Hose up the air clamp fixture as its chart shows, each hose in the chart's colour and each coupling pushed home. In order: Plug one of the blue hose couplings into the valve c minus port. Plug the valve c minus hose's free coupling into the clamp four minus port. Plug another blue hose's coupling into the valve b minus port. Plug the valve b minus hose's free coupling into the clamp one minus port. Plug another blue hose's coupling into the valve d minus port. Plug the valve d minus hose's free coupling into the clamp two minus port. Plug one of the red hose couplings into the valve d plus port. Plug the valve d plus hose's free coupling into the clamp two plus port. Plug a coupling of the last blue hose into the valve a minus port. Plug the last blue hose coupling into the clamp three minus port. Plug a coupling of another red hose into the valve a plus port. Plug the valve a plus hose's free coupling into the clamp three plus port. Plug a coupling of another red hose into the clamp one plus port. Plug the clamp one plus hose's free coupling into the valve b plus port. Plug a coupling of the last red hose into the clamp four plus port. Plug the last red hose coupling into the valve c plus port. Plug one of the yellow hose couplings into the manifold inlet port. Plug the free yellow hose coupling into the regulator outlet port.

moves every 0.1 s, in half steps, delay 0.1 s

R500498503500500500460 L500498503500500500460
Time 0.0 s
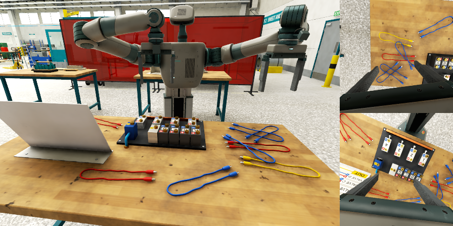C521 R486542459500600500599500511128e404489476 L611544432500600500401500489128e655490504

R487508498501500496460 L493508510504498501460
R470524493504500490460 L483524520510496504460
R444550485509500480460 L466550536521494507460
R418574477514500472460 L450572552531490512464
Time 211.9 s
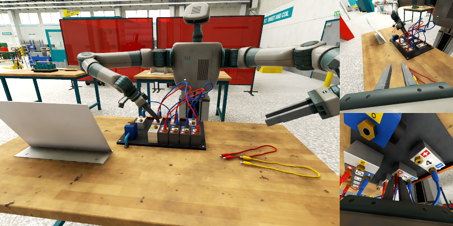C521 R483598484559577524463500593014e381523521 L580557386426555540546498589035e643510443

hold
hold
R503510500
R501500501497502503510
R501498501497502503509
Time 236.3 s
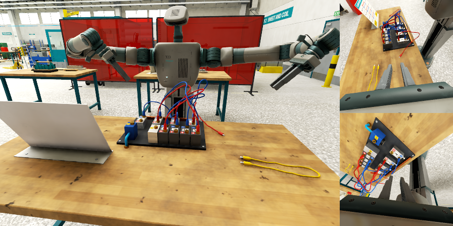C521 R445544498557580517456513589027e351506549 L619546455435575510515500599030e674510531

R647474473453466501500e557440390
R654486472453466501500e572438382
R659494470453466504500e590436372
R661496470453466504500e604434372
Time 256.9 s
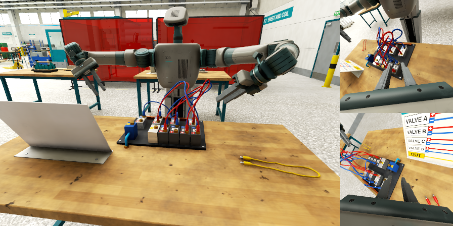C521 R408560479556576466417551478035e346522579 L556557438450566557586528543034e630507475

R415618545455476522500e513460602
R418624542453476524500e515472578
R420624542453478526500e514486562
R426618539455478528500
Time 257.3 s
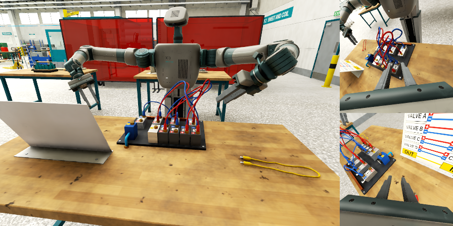C521 R393580486552571453417531454035e348514599 L556557438450566557586528543034e630508475

R440602533460480528500
R457584525466484525500
R476562515474488520500
R489546508484494513500
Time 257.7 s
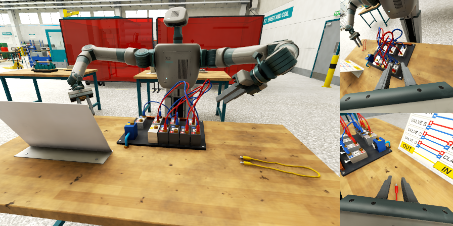C521 R384598491548567443420506441035e349514606 L556557438450566557586528543034e630508475

R499532504493496507500
R503522503497498503500
hold
R501504501
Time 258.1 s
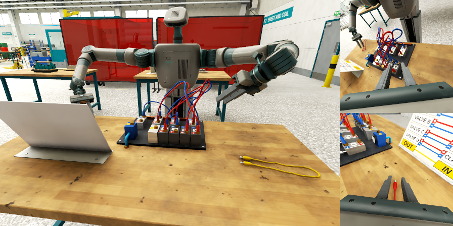C521 R383604492547565440421500439035e349516606 L556557438450566557586528543034e630508475

hold
R501498501
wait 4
R506498503
R507498501
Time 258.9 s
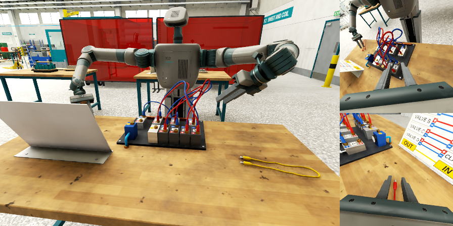C521 R383604492547565440421500438035e349516605 L556557438450566557586528543034e630508475

hold
hold
hold
R501510504494496494500e496506487 Le496494496
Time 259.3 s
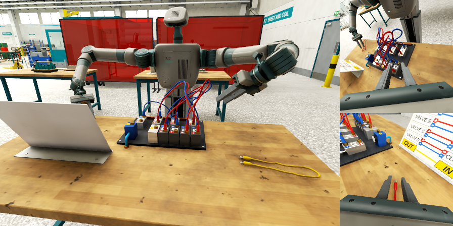C521 R383604492547565440421500438035e349516605 L556557438450566557586528543034e630508475

R501522504486490489500
R499536504483488486500
R497542503483490489500
R499536501489494491500
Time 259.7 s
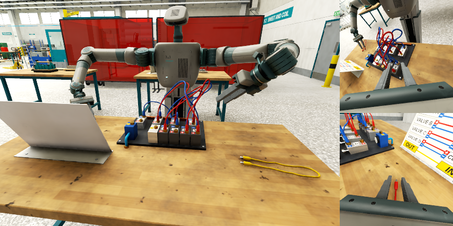C521 R383607492553559439424501435035e349518603 L556557438450566557586528543034e630507475

R500528503
R503516503
hold
R501500501
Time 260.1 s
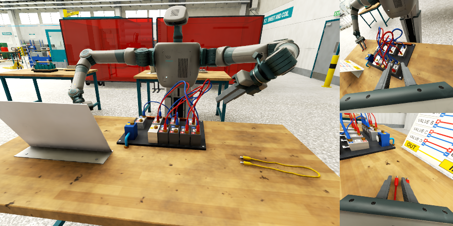C521 R383613492557554438426500433035e348522600 L556557438450566557586528543034e630507475

R501498501499500501466
hold
hold
hold
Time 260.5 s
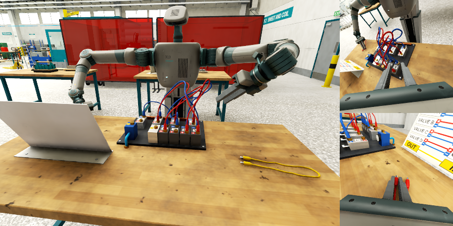C521 R383614492556554438426500433014e348522600 L556557438450566557586528543034e630507475

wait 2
R501482501503500500500
R504466501506502497500
R510440501517506492500
R520422500527510485500
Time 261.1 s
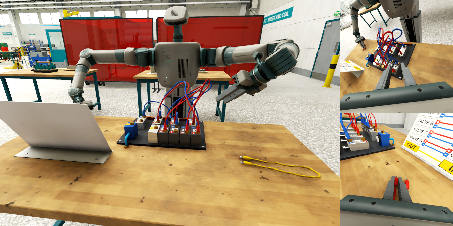C521 R383611492556555438426501433014e348521601 L556557438450566557586528543034e630507475

R531412497538516479500
R544412496545518478500e501456496
R551414495550522476500
R555416496553524476500
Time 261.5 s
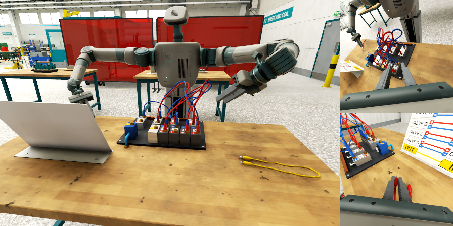C521 R387598492558560445422521442014e349515603 L556557438450566557586528543034e630507475

R558416496554526478500
R562412498555528479500
R568408498560530478500
R575410496562534481500e491512445
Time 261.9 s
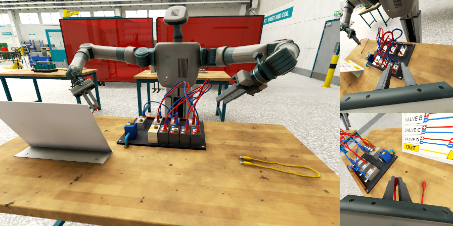C521 R397583491559568457419547465014e348511600 L556557438450566557586528543034e630507475

R585424495564536482500
R593440495567538485500
R602460495567540488500
R610478495565540492500
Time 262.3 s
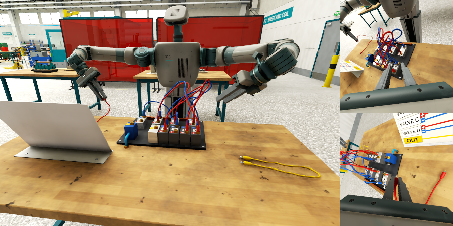C521 R411570489559575472422562502014e346514590 L556557438450566557586528543034e630506475

R622492495565542495500
R630500495567544496500
R633510495569546499500
R629524497571548503500
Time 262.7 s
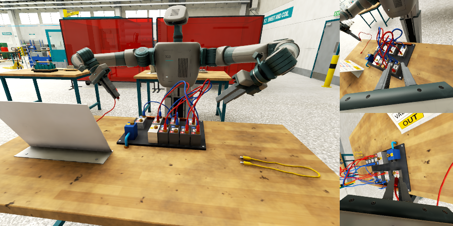C521 R431568488558581489430556545014e347529566 L556557438450566557586528543034e630506475

R616548498571548509500
R598572499571550512500
R575588502564546513500
R551590503552538513500
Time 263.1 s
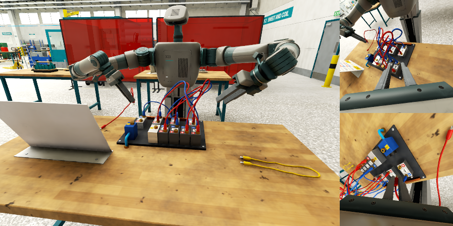C521 R451575487555583508447527580014e355541539 L556557438450566557586528543034e630506475

R530580504535528510500
R516562504521516507500
R506540503
hold
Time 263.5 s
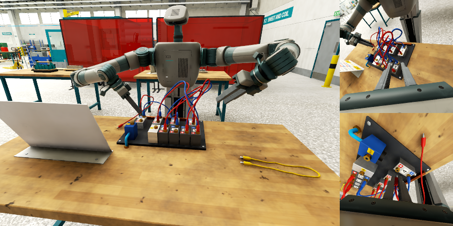C521 R458590487552583520463502593014e361548531 L556557438450566557586528543034e631506475

hold
hold
hold
R500498503500502500500
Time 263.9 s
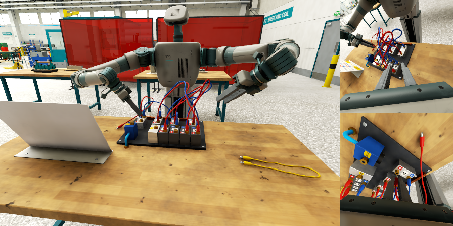C521 R458592487551583520463500593014e362549530 L556557438450566557586528543034e631506475

hold
hold
hold
hold
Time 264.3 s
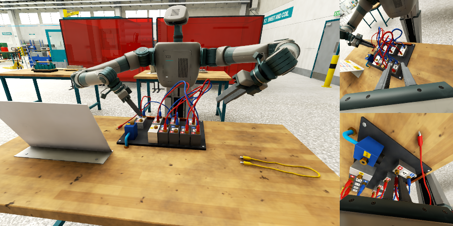C521 R458592487552583520464500593014e362549531 L556557438450566557586528543034e631506475

hold
hold
hold
hold
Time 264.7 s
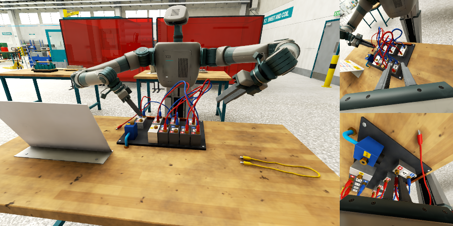C521 R458592487552583520464500593014e362549531 L556557438450566557586528543034e630506475

hold
hold
hold
hold
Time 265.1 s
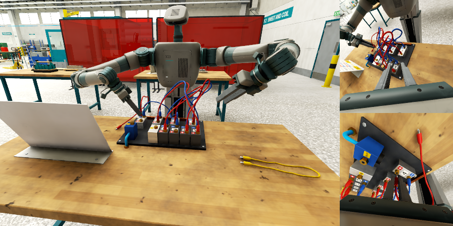C521 R458592487552583520464500593014e362549531 L556557438450566557586528543034e630506475

hold
hold
hold
hold
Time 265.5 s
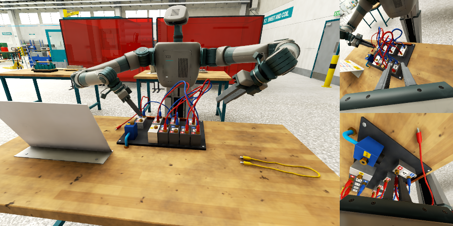C521 R458592487552583520464500593014e362549531 L556557438450566557586528543034e630506475

hold
hold
hold
hold
